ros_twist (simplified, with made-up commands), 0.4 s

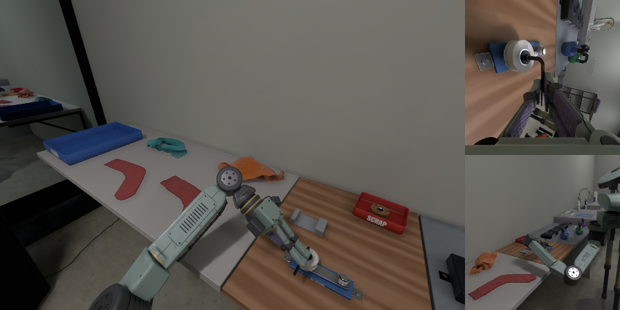R 597 -71 84, -40 -78 -49, -22 -44 87, 5. Base. Camera 245 18 524, 87 18 -46, 20 -98 0

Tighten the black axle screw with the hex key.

twist: {linear: {x: 0.029, y: 0.027, z: 0.000}, angular: {x: 0.00, y: 0.01, z: -0.61}}
gripper: {position: 0.000}
cmd_vel: {linear: {x: 0.000, y: 0.000}, angular: {z: 0.000}}
